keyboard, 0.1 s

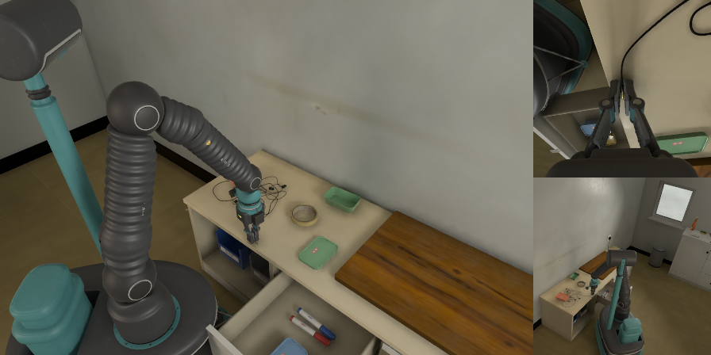R -80 864 822, 0 100 0, 79 0 61, 4. Camera 1282, -3 61 79, 100 4 0

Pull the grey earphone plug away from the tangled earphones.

> z29
